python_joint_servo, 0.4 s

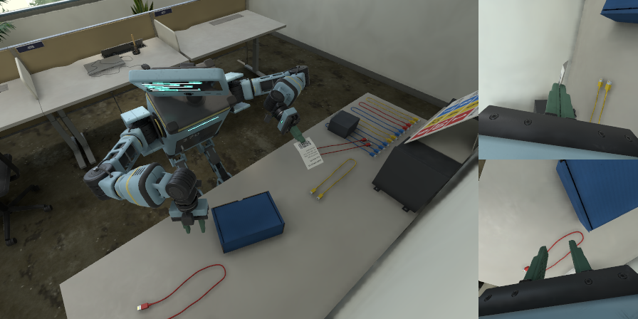R joints 138 42 -87 85 -89 100 -103, 601 -280 161, 17 -7 -98, 56 82 4, 40. L joints 142 61 -90 132 -140 68 -15, 573 224 253, 95 -12 -30, -30 4 -95, 0. Torso joints 326. Base. Camera 998 -352 912, -56 37 -74, 58 81 -4
right.servo_j([2.411, 0.735, -1.512, 1.484, -1.554, 1.750, -1.795])
right.gripper.move(0.040)
left.servo_j([2.482, 1.066, -1.572, 2.300, -2.437, 1.185, -0.256])
left.gripper.move(0.000)
torso.move(0.326)
base.move(0.000, 0.000, 0.000)

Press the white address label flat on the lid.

right.servo_j([2.387, 0.481, -1.522, 1.229, -1.610, 1.700, -1.798])
left.servo_j([2.404, 0.778, -1.589, 2.271, -2.579, 1.322, -0.081])
